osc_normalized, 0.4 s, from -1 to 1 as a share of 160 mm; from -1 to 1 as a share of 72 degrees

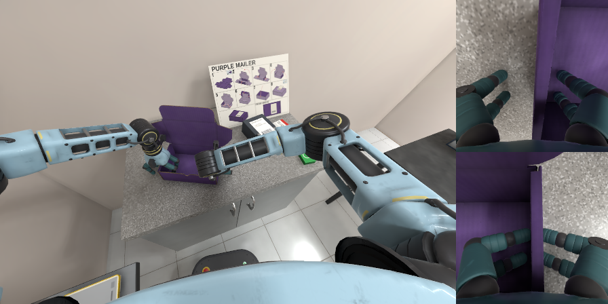R 475 -27 9, 48 -15 -87, -26 -96 2, 6, tips 19 -7 107, 19 15 107, -19 15 107, -19 -15 106. L 495 195 15, 2 4 -100, -24 -97 -4, 68, tips 19 42 127, 19 -42 127, -19 -42 127, -19 42 127. Base. Camera 120 -12 566, 61 -10 -79, -16 -99 0

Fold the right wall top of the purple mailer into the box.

[-0.004, 0.000, 0.006, 0.000, 0.000, 0.000, 1.00, 0.000, 0.008, -0.005, 0.000, -0.010, -0.008, 0.000, -0.012, -0.013, 0.000, 0.010, -0.007, -0.003, 0.001, 0.051, 0.000, 0.000, 0.000, -0.25, 0.000, -0.003, -0.006, 0.000, 0.000, 0.000, 0.000, 0.000, 0.000, 0.000, 0.000, 0.000, 0.000, 0.000, 0.000]
